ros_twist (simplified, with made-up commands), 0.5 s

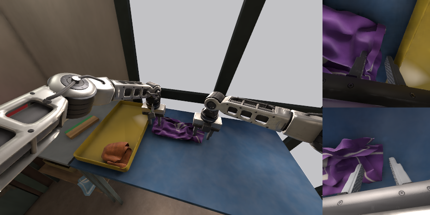R 475 -197 18, 0 2 -100, -29 -96 -2, 54. L 557 35 18, -1 -3 -100, 23 97 -3, 40. Base. Head 0 39. Camera 126 0 478, 78 0 -63, 0 -100 0

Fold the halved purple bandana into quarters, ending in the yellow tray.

right_twist: {linear: {x: 0.004, y: 0.016, z: -0.010}, angular: {x: 0.00, y: 0.00, z: 0.00}}
right_gripper: {position: 0.030}
left_twist: {linear: {x: -0.003, y: -0.011, z: -0.008}, angular: {x: 0.00, y: 0.00, z: 0.00}}
left_gripper: {position: 0.022}
cmd_vel: {linear: {x: 0.000, y: 0.000}, angular: {z: 0.000}}
head: {pan: 0.00, tilt: 0.00}
